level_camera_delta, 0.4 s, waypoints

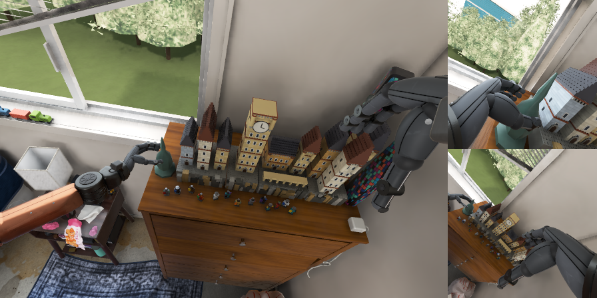R 168 159 140, 0 100 0, 9 0 100, 81, tips 13 -10 103, 18 89 104, 3 90 105, -11 90 102. L -137 604 466, 95 16 28, 29 0 -96, 56, tips 13 -5 105, 17 -74 105, 4 -73 105, -10 -74 102. Camera 701, 11 76 64, 99 -14 0

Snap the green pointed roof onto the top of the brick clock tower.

R500500500 L510501503501499501501t500500500i500500499m500501500
